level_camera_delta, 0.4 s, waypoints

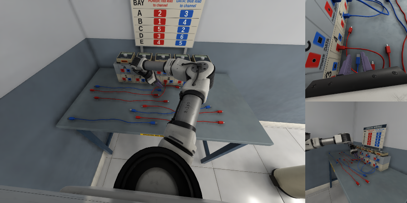R 55 480 564, 64 76 10, 16 0 -99, 28. Base. Head 5 50. Camera 543, 0 77 64, 100 0 0

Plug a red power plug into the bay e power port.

R493515500500529500500 B500500500
